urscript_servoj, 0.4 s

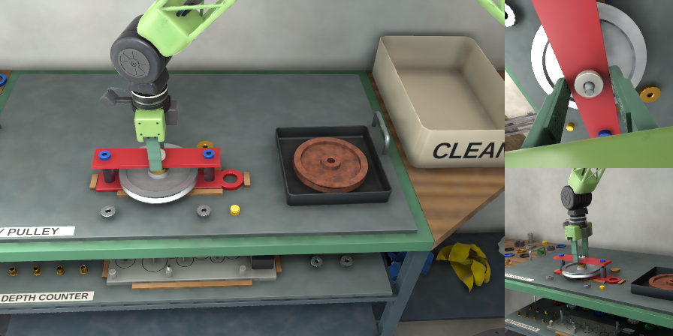R joints -6 51 86 0 42 -17, 967 94 80, 0 0 -100, 39 -92 0, 50. Torso joints 658. Camera 567 758 775, 21 -70 -68, -94 -33 4
servoj([-0.1041, 0.8971, 1.5079, -0.0041, 0.7386, -0.2950])
rq_move(133)
set_torso([0.658])

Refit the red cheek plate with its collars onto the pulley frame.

servoj([-0.1043, 0.9037, 1.5122, -0.0042, 0.7272, -0.2945])
rq_move(157)
